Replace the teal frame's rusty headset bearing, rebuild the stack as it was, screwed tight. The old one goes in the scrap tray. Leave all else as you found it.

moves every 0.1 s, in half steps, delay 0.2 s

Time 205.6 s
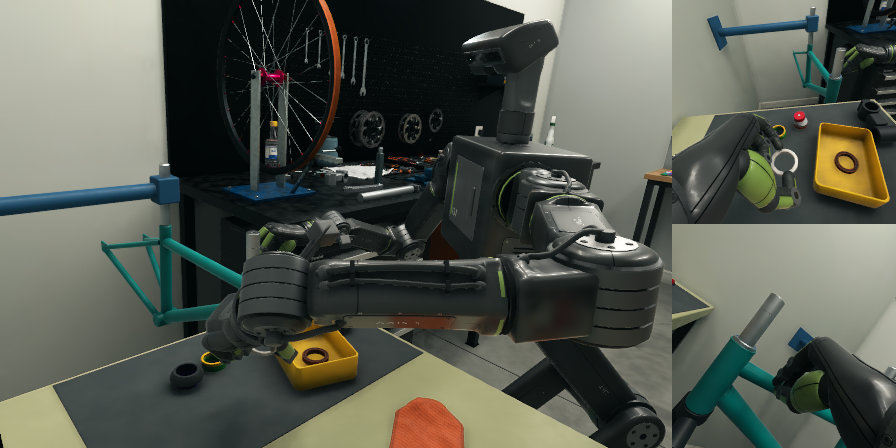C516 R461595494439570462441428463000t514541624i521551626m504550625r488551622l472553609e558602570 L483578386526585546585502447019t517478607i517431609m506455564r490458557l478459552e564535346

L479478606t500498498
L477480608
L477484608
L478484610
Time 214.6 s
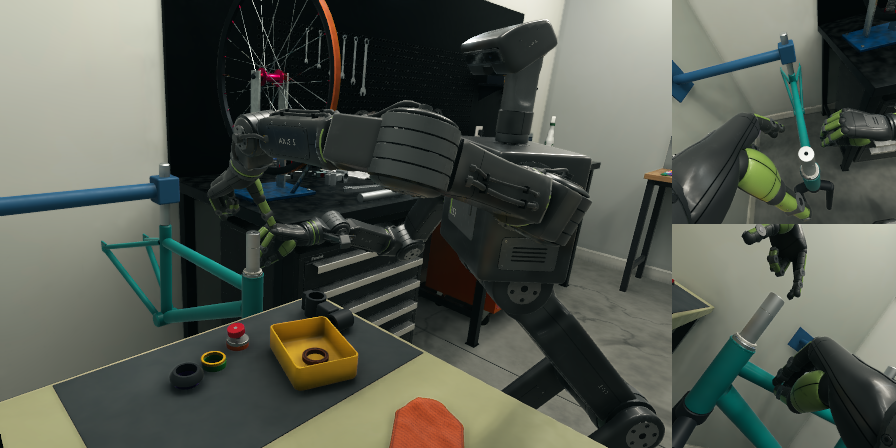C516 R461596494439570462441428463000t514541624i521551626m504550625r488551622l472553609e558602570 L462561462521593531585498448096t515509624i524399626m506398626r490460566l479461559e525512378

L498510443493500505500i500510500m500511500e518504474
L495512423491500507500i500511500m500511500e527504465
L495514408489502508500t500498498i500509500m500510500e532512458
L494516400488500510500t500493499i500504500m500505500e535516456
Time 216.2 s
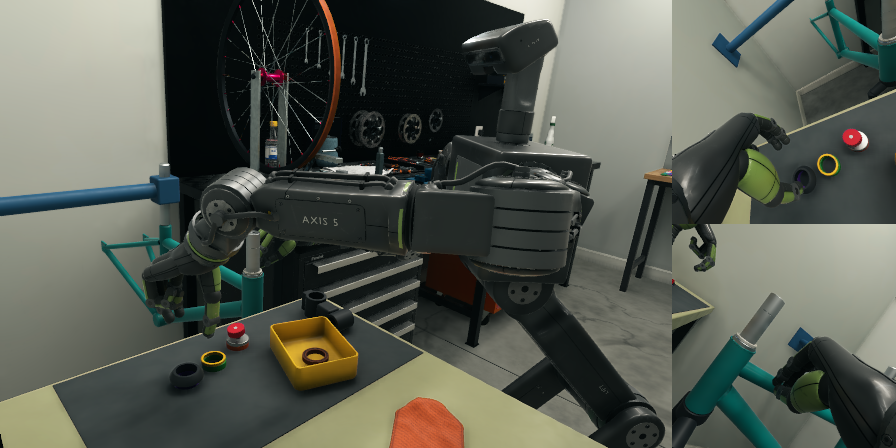C516 R461596494439570462441428463000t514541624i521551626m504550625r488551622l472553609e558602570 L455582389500600502585502447053t515487625i524419625m506420626r490460566l479461559e547526354

L502538498
L502516502
hold
L502498502
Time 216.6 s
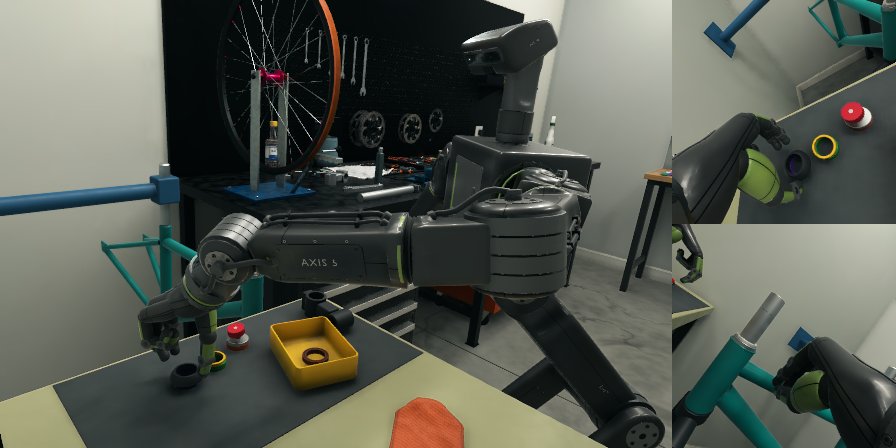C516 R461596494439570462441428463000t514541624i521551626m504550625r488551622l472553609e558602570 L455591387499600501585502447052t515487625i524420625m506419626r490460566l479461559e547530354

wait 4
L501496504
hold
L501496504
hold
hold
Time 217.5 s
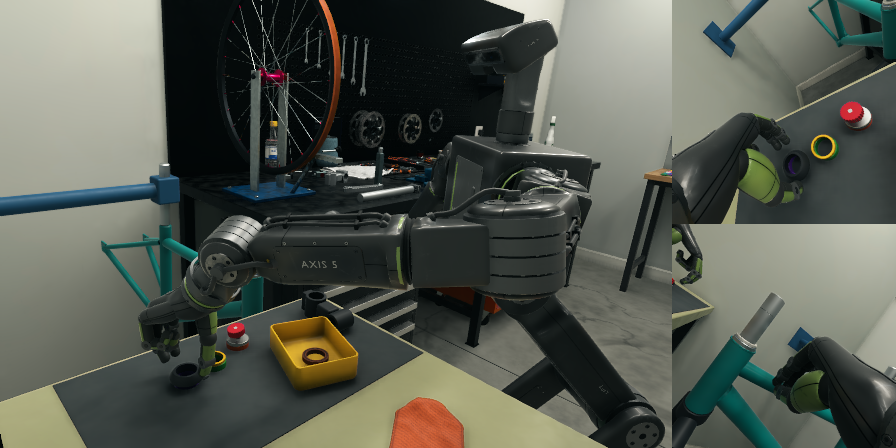C516 R461596494439570462441428463000t514541624i521551626m504550625r488551622l472553609e558602570 L455591387499600501585502447052t515487625i524420625m506419626r490460566l479461559e547530354

L502502502
L504508503
L504514501e498496502
L502516500e498500502
L502514500
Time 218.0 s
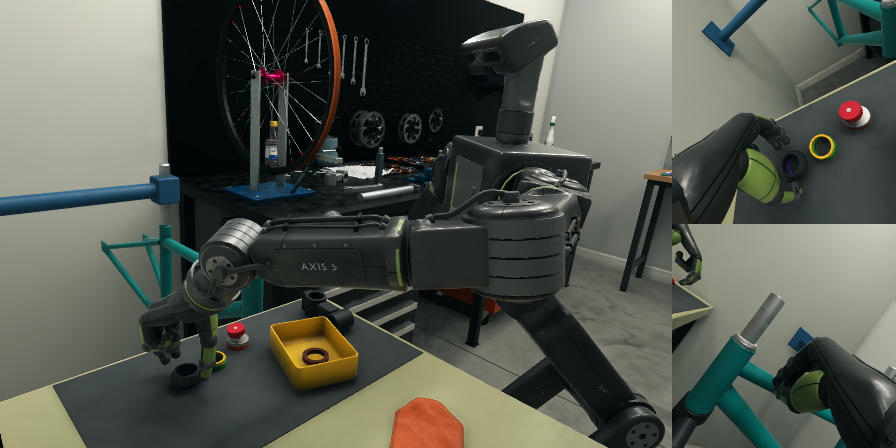C516 R461596494439570462441428463000t514541624i521551626m504550625r488551622l472553609e558602570 L455593387499600501585502447052t515487625i524420625m506419626r490460566l479461559e547531354

L502512502
L502506502
L502500502
hold
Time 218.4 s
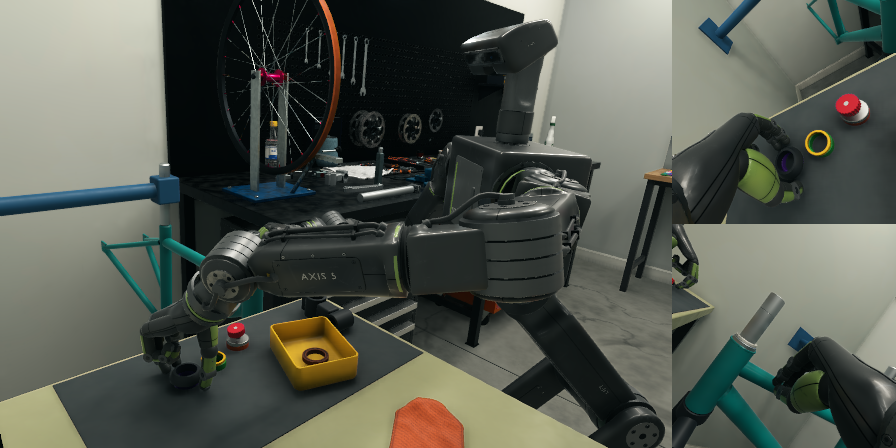C516 R461596494439570462441428463000t514541624i521551626m504550625r488551622l472553609e558602570 L455597387499600501585502447052t515487625i524420625m506419626r490460566l479461559e546531354

hold
Lt500488500i500512500m500512500
hold
Lt500488500i500512500m500513500
Lt500492498i499503499m500503498
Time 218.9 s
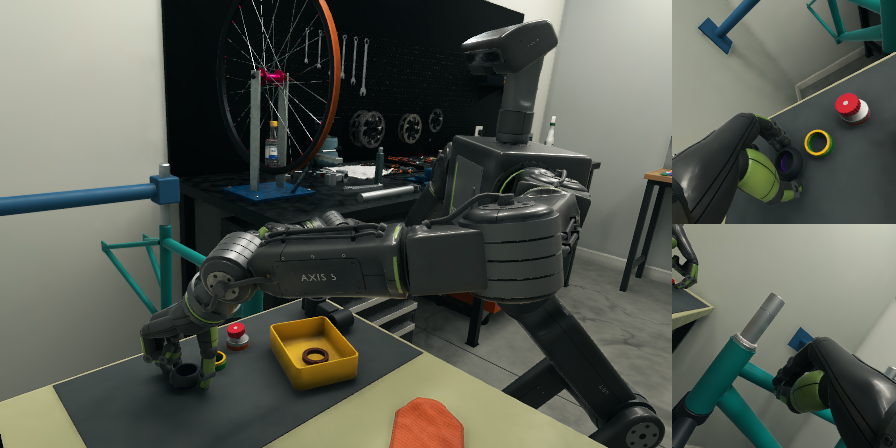C516 R461596494439570462441428463000t514541624i521551626m504550625r488551622l472553609e558602570 L455596387499600501585502447040t515482625i524427626m506426626r490460566l479461559e546531354

Lt502475493i498509497m500510495r500500498l500500498
Lt504460485i498516494m500516492r500500497
Lt504458484i498520494m499520492l501500497
Lt504459484i497523494m499522492r500500497
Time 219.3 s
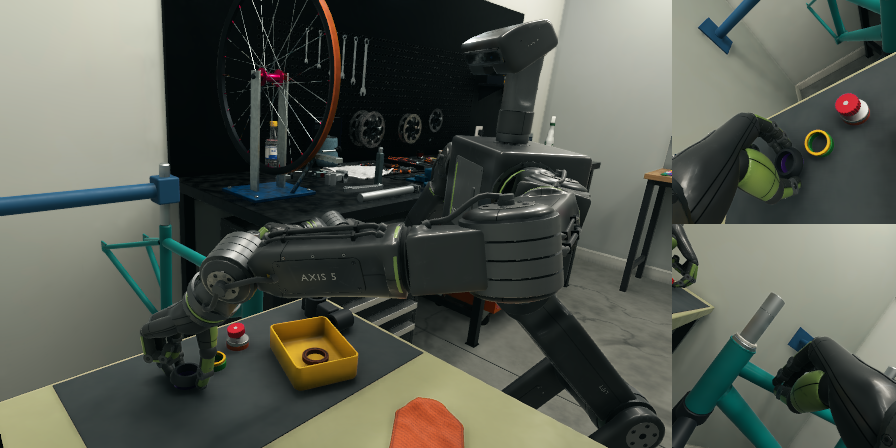C516 R461596494439570462441428463000t514541624i521551626m504550625r488551622l472553609e558602570 L455596387499600501585502447038t515480624i524427625m506427625r490460565l479461558e546531354

Lr500500497l501499497
Lm501522492
Lm501521492r500500497l500500498
Ll500500498
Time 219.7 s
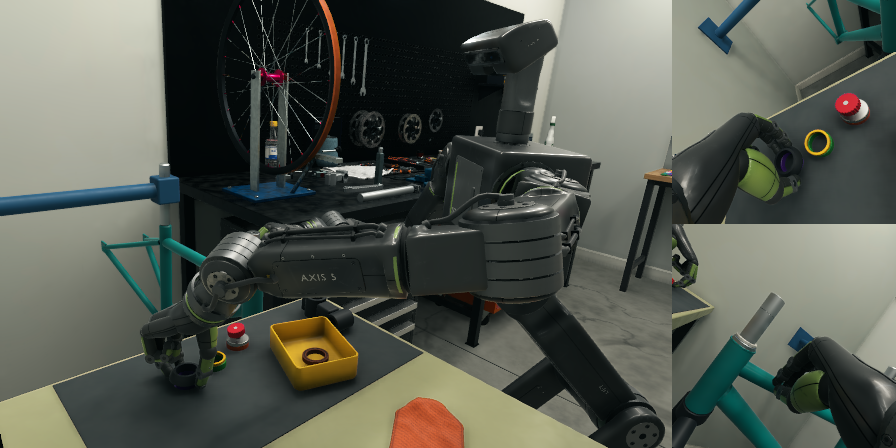C516 R461596494439570462441428463000t514541624i521551626m504550625r488551622l472553609e558602570 L455596387499600501585502447036t516479624i524428626m505428625r490460561l479460555e546531354

L502494502r500499497
L502486502
L502472500r500499498l500499498
L502460500
L503442507
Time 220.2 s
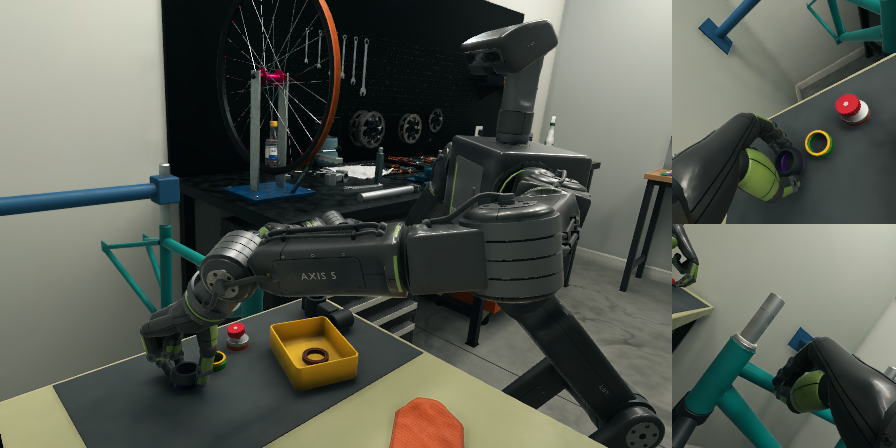C516 R461596494439570462441428463000t514541624i521551626m504550625r488551622l472553609e558602570 L455595387499600501585502447036t516479624i524428626m505428625r490459558l479460553e547531354

L504420515t503459483r500499499l500499499
L505414533e499462506
L508422558
L510442582498500500500i497523493r500498499
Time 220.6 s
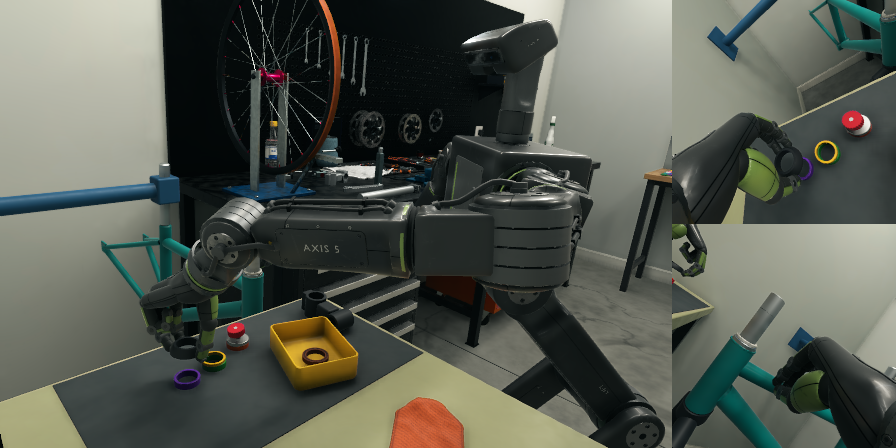C516 R461596494439570462441428463000t514541624i521551626m504550625r488551622l472553609e558602570 L455581389498600501585502447036t516479624i524427626m505428625r490459556l478459551e548525354

L510462598
L511476607e470468528
L510482611e467468532
L511482609e464468537
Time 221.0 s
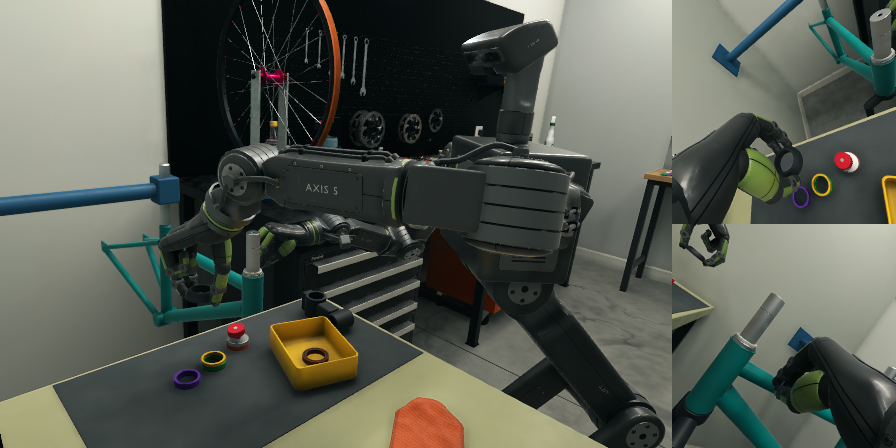C516 R461595494439570462441428463000t514541624i521551626m504550625r488551622l472553609e558602570 L457571404499600500585502447036t515479624i524427626m505427625r490457556l478458551e545520357

L511482609e462468543
L513484609e459468549
L513484609e458470553
L511484609e459470559
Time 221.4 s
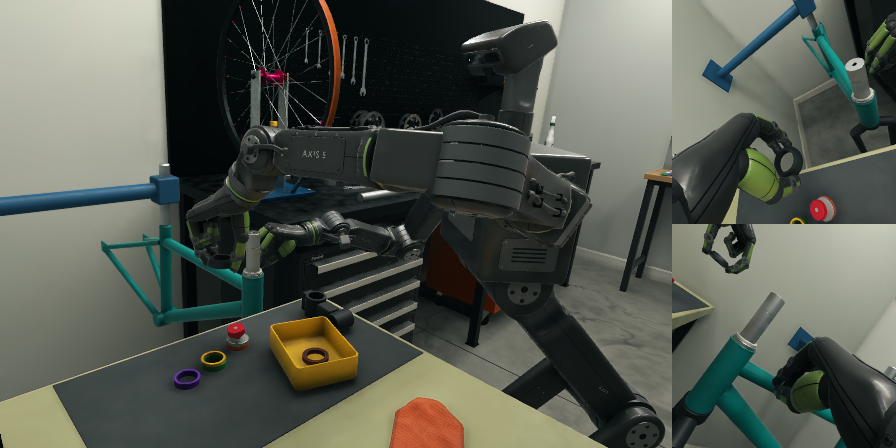C516 R461596494439570462441428463000t514541624i521551626m504550625r488551622l472553609e558602570 L459567430499600500585501447036t515479624i524427626m505427625r490457555l478458551e535511368

L511482607e460470565
L511482605e462474567
L510482600e466476570
L510492586
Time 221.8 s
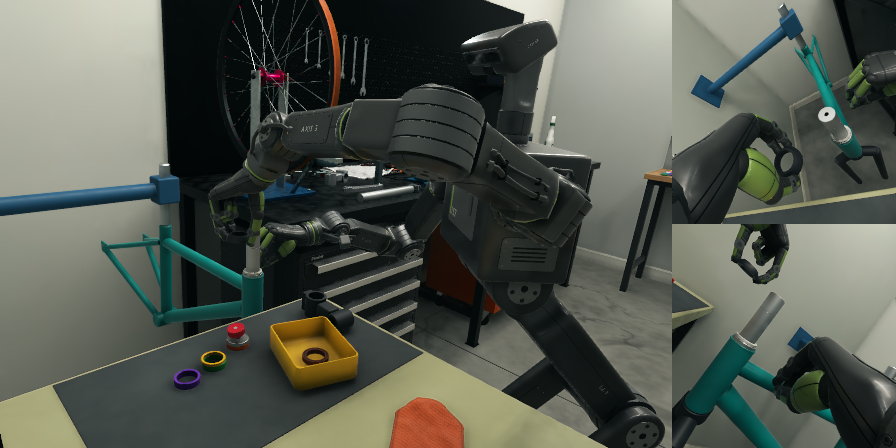C516 R461596494439570462441428463000t514541624i521551626m504550625r488551622l472553609e558602570 L461564454499600500585501447036t515479624i524427626m505427625r490457555l478458551e526505381

L509508564
L507520539
L504524517
L502518502
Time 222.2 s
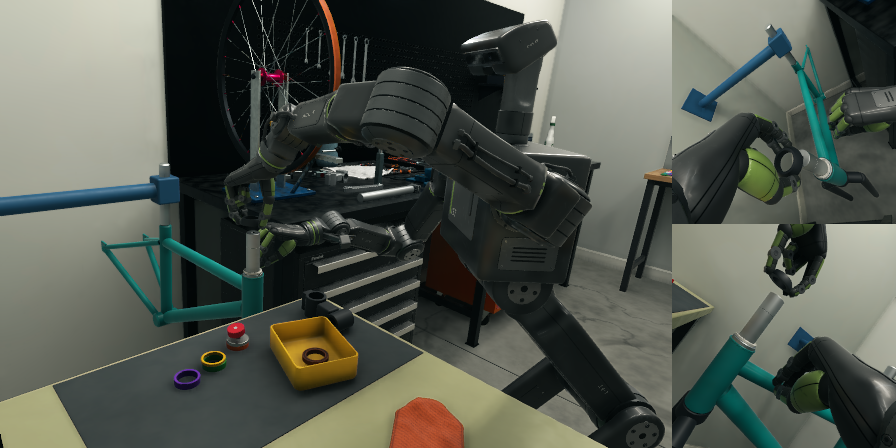C516 R461596495439570462441428463000t514541624i521551626m504550625r488551622l472553609e558602570 L463564471499600500585501447036t515479624i524427626m505427625r490457555l478458551e521503392

L502508498
hold
hold
hold
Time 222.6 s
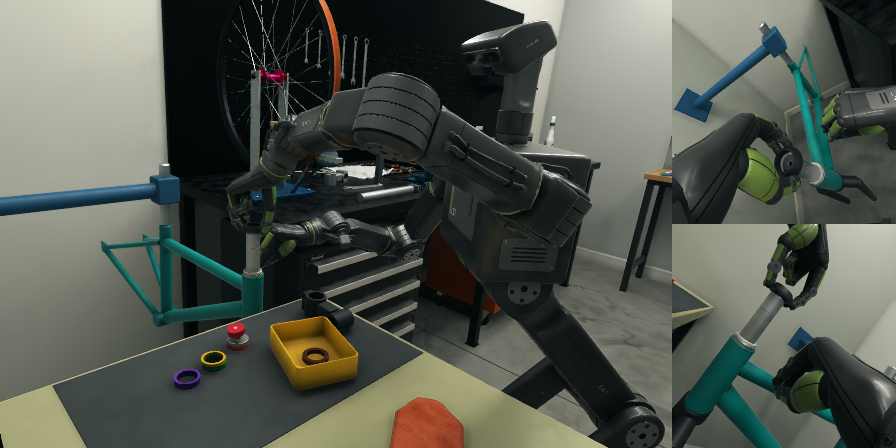C516 R461596494439570462441428463000t514541624i521551626m504550625r488551622l472553609e558602570 L463568472499600501585502447036t515479624i524427626m505427625r490457555l478458551e520504393

Lt502460484
L501498496
hold
hold
hold
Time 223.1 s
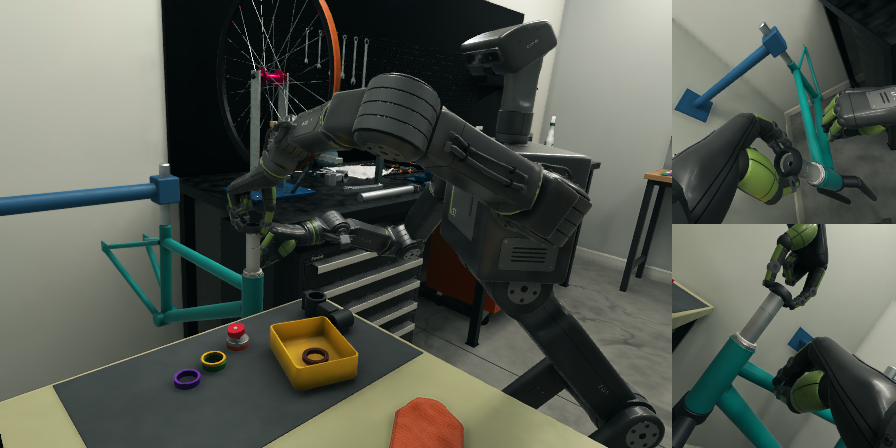C516 R461596494439570462441428463000t514541624i521551626m504550625r488551622l472553609e558602570 L462568472499600501585502447036t513479624i524428625m505427625r490457555l478458551e520504392

L504498499
hold
L504498499t506459484
hold
hold
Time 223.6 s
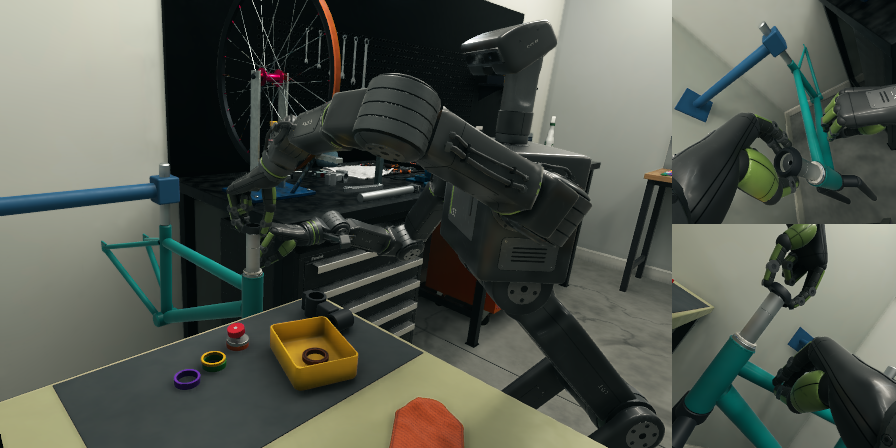C516 R461596494439570462441428463000t514541624i521551626m504550625r488551622l472553609e558602570 L463568472498600501585502447036t513479624i524428625m505427625r490457555l478458551e521504392

L502500500
L504500503
hold
L502500500
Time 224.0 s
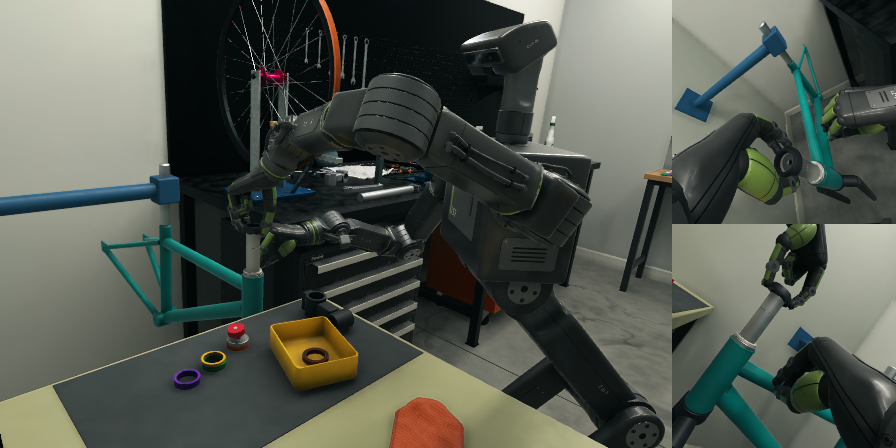C516 R461596494439570462441428463000t514541624i521551626m504550625r488551622l472553609e558602570 L463568472498600501585502447036t514479624i524428625m505427625r490457555l478458551e520504392

L502502498
L502504498
L502504498
L502504498
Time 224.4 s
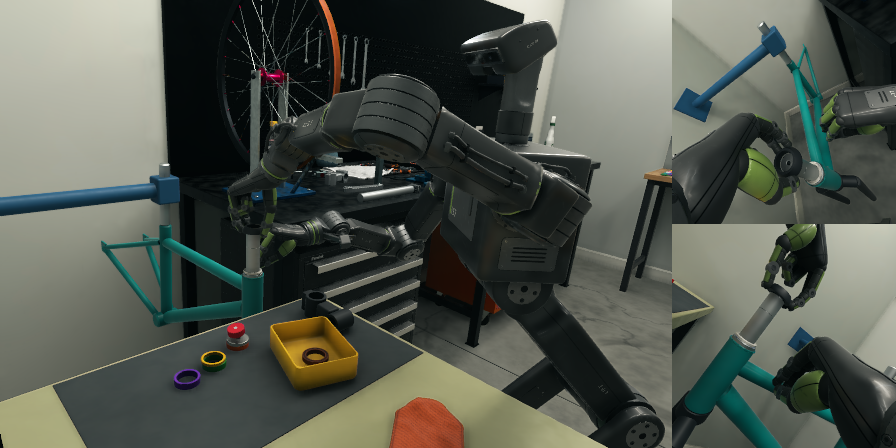C516 R461596494439570462441428463000t514541624i521551626m504550625r488551622l472553609e558602570 L463569472499600501585502447036t514479624i524428625m505427625r490457555l478458551e520505392

L502504498
L502504498
hold
hold
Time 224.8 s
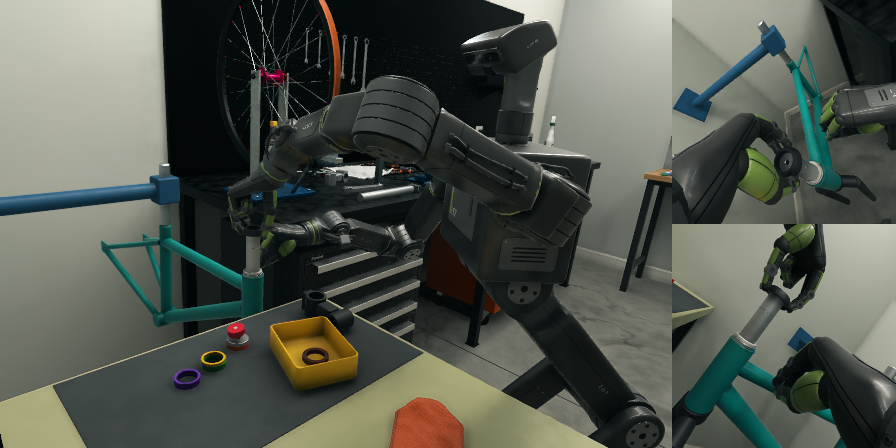C516 R461596494439570462441428463000t514541624i521551626m504550625r488551622l472553609e558602570 L463570472498600501585502447036t514479624i524428625m505427625r490457555l478458551e520505392

L502506498t507452477i497528490m501525490
Lt508450475i496529489m501526489
L502508498
L504512501
L504512501
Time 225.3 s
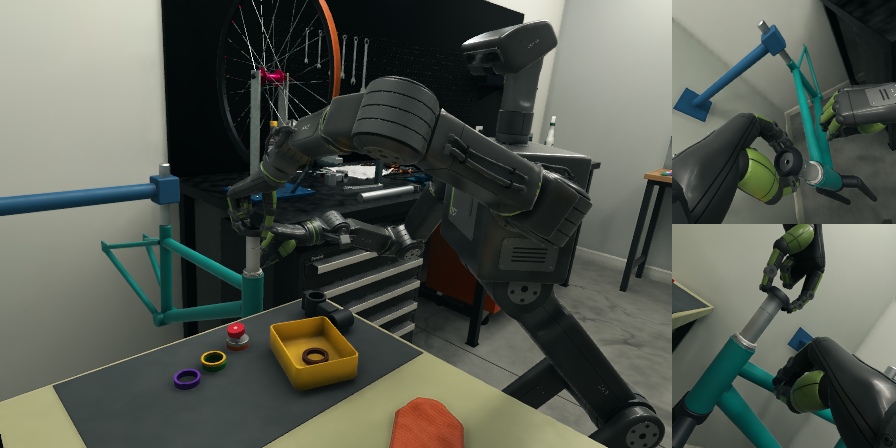C516 R461596494439570462441428463000t514541624i521551626m504550625r488551622l472553609e558602570 L463570472498600501585502447037t514479624i523428625m507427625r490457555l478458551e520505392

Le499496504
L504504499
hold
hold
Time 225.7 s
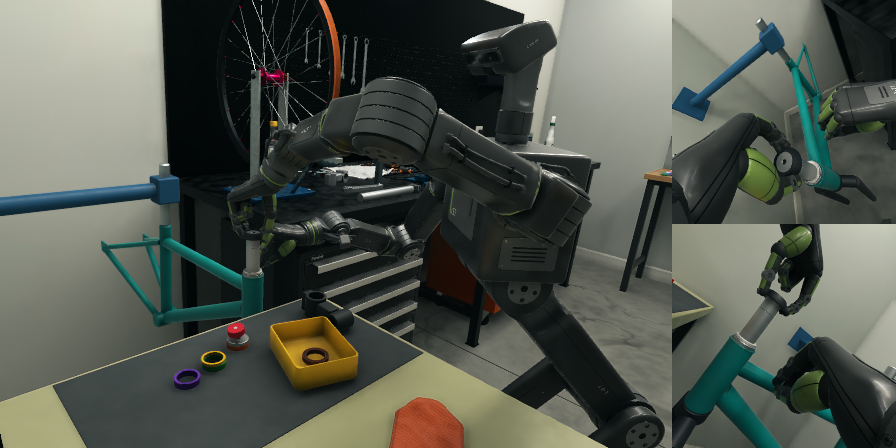C516 R461595494439570462441428463000t514541624i521551626m504550625r488551622l472553609e558602570 L463572472498600501585502447036t516479624i521428625m508427625r490457555l478458551e520505393

hold
L502508498
L502516498
L502522498
L504528499
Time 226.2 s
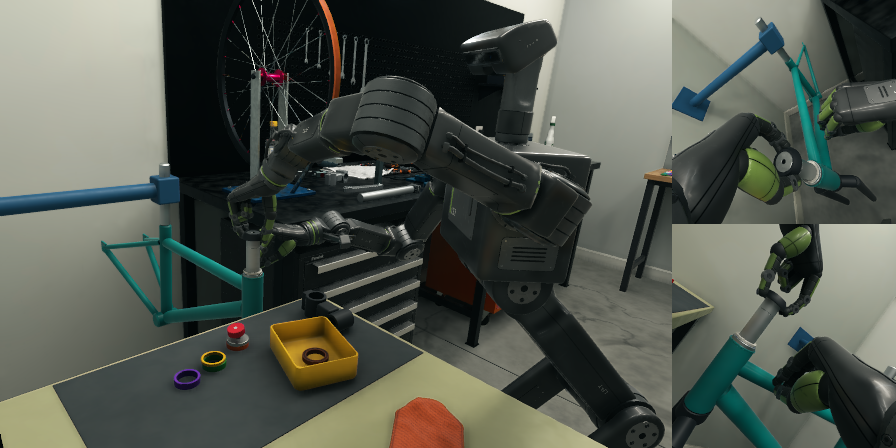C516 R461596494439570462441428463000t514541624i521551626m504550625r488551622l472553609e558602570 L463573472498600501585502447036t516479624i521428625m508427625r490457555l478458551e519506393

L502530498
L502530498
L502530498t504449474i500528490
L502530498
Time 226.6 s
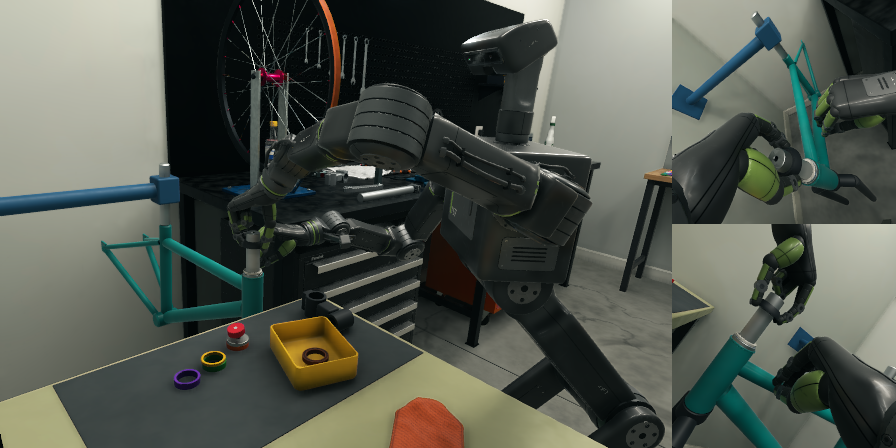C516 R461596494439570462441428463000t514541624i521551626m504550625r488551622l472553609e558602570 L463578472498600501585502447036t517479624i521428625m508427625r490457555l478458551e518508393

L502530498
L502530498
L500528498t508450475i495525491m496528489e495508505
L498524498
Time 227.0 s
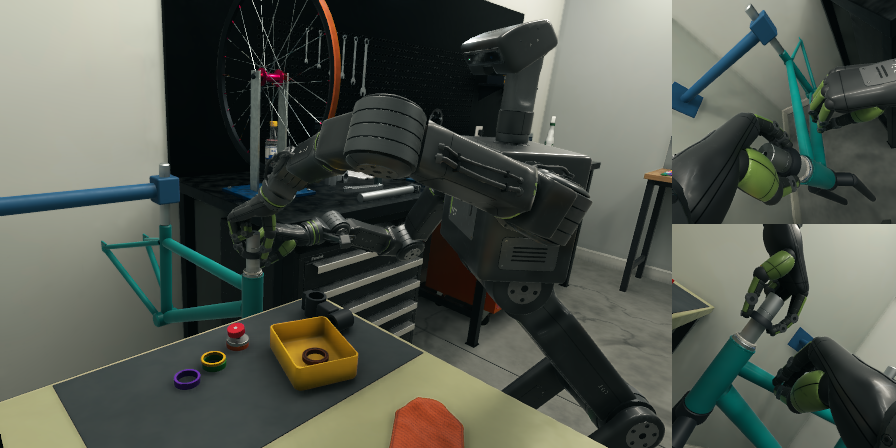C516 R461596494439570462441428463000t514541624i521551626m504550625r488551622l472553609e558602570 L463583472498600501585502447036t513479624i526430625m510426625r490457555l478458551e517511393

L498520498
L497518495498498498500
L497516495
L496514497
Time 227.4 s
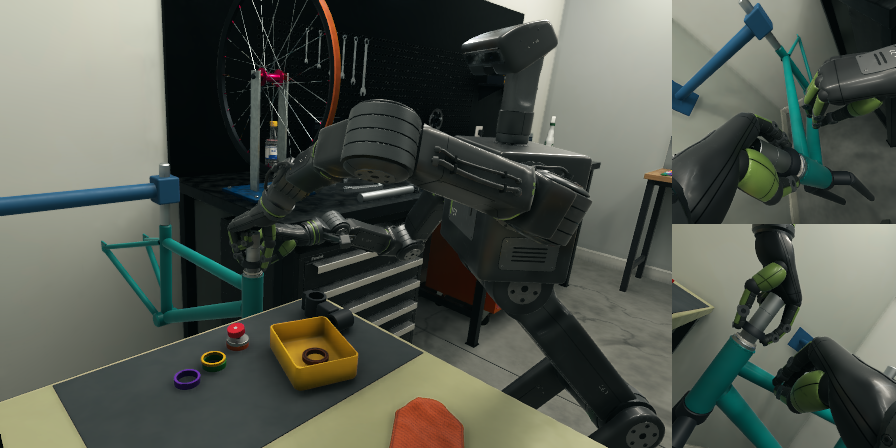C516 R461595494439570462441428463000t514541624i521551626m504550625r488551622l472553609e558602570 L463588472499600501585501447036t515479624i523429625m508427625r490457555l478458551e516513395

L496514497498500500500
L494514497498500498500
hold
L497514495
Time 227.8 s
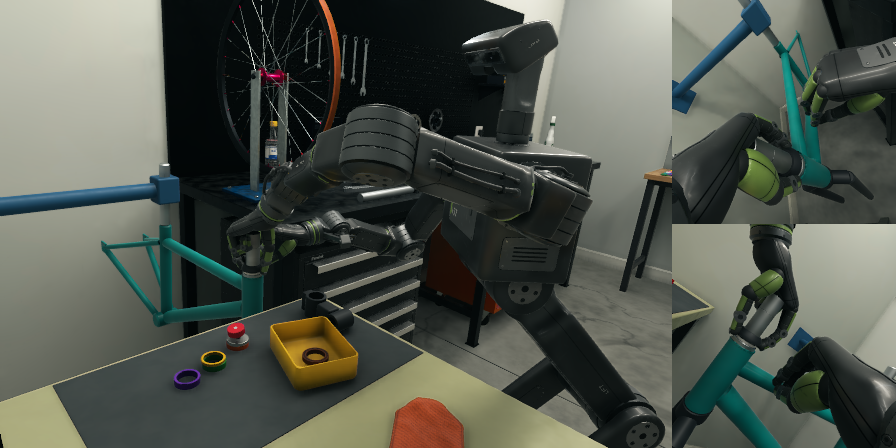C516 R461595494439570462441428463000t514541624i521551626m504550625r488551622l472553609e558602570 L463589472500600500585500447036t516480624i523430625m508428625r490457555l478458551e515514395

Lt505448474m497524489
hold
Lt503458485i499518495m499518493
Lt500485498i500506499m501506499
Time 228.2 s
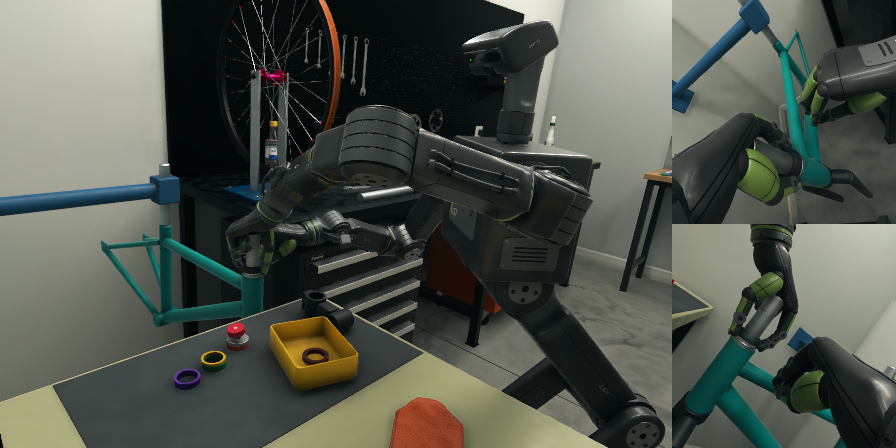C516 R461595495439570462441428463000t514541624i521551626m504550625r488551622l472553609e558602570 L462590472501600500585499447036t517481624i523431625m507429625r490457555l478458551e515514395

Lt499501500i500499500m501499501
L499510496t499503499i499496500m501496500
Lt499503499i500494500m501494500
Lt498509499i500487500m501489500r500502504l500501504
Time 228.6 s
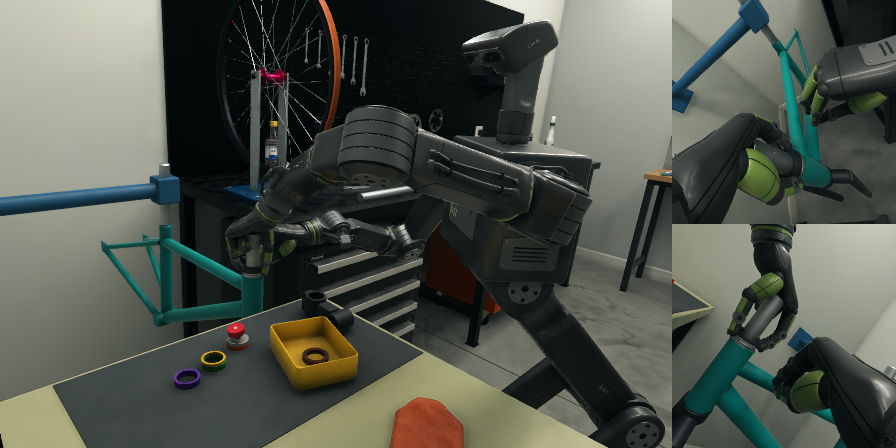C516 R461596495439570462441428463000t514541624i521551626m504550625r488551622l472553609e558602570 L462590472501600499585499447040t518484625i523430625m506429625r490457555l478458551e515514396

Lt498506499i501492500m500493500r500501503l500501503
Lt498504500r500502507l501502506
Lt499498501r500501503l501501502
Lt499496501l501502503
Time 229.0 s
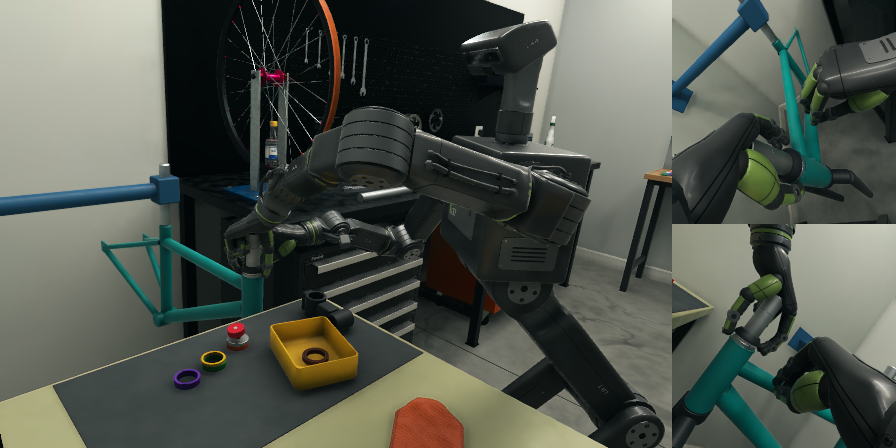C516 R461596495439570462441428463000t514541624i521551626m504550625r488551622l472553609e558602570 L462591472501600499585499447057t516491624i523419625m507419625r490458559l478459553e515514396

Lr500500502l501501503
Lt500497500i500500501
Lt500498500
Lt500498500r500500502
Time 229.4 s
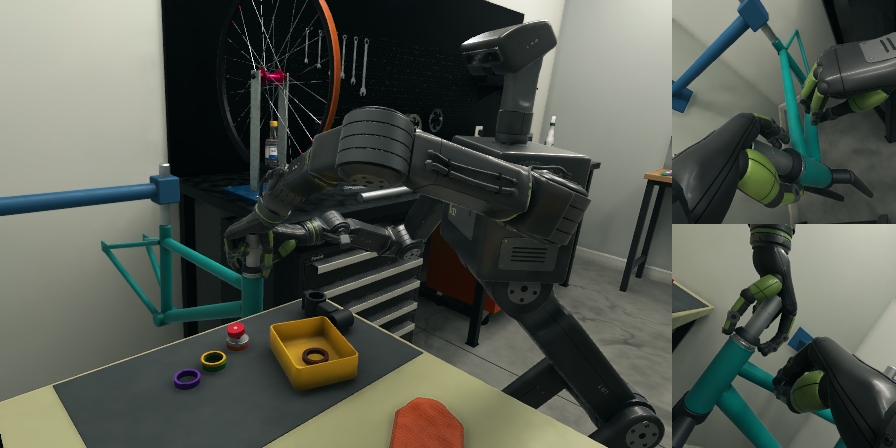C516 R461596495439570462441428463000t514541624i521551626m504550625r488551622l472553609e558602570 L462591472501600499585499447054t515488625i524419625m507419625r490459563l479462558e515514396

L503500496l500500501
L503492496
L503478496r500501501
L503450496
L504426499e515464492
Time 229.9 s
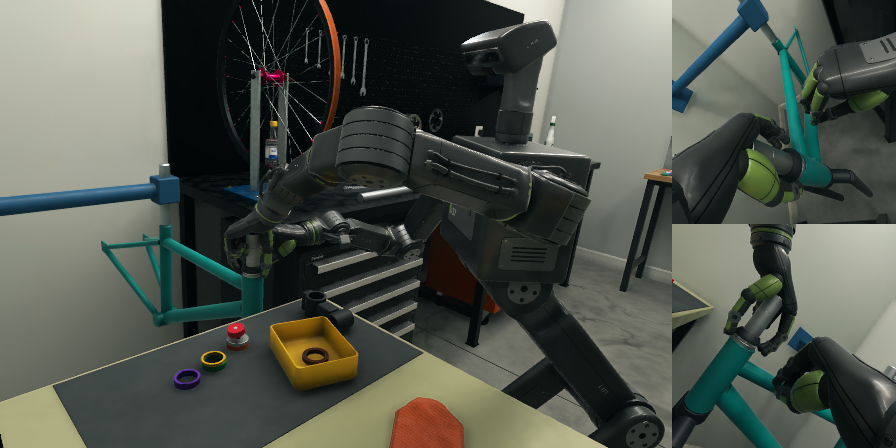C516 R461596495439570462441428463000t514541624i521551626m504550625r488551622l472553609e558602570 L462590472501600499585498447053t515487625i524419626m507419625r490459565l479461559e515513395

L504408499t500501500e519456495
L502398498e521456495
L501408492e520468491
L501426482e518476486
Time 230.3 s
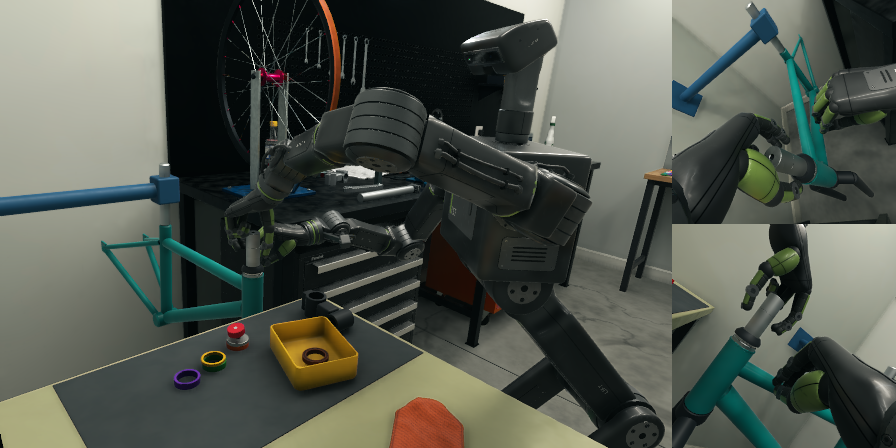C516 R461595494439570462441428463000t514541624i521551626m504550625r488551622l472553609e558602570 L462577472501600499585499448052t515486625i524419626m507419625r491460566l479461559e518507394

L498456457
L497482435
L496504415
L494514400e532524432
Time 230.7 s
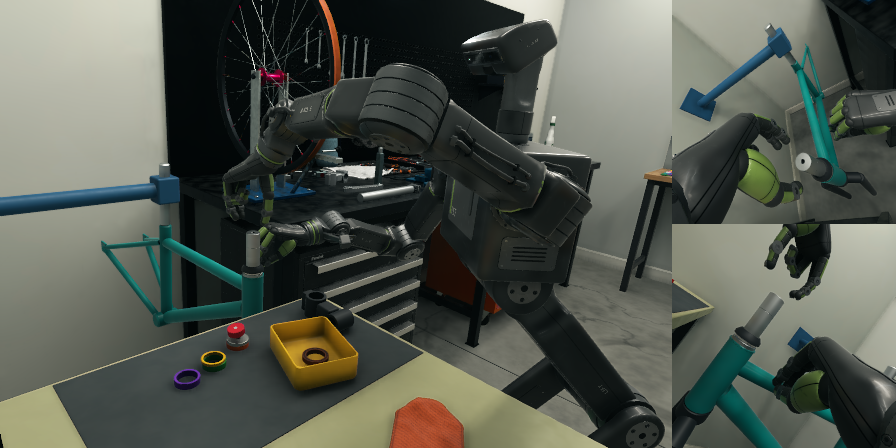C516 R461596495439570462441428463000t514541624i521551626m504550625r488551622l472553609e558602570 L461561466501600499585499448053t515487625i524419626m507419625r491460566l479461559e524502387

L495518394e536526432
L495516394e537528437
L495518394e539532441
L493518396e538536445
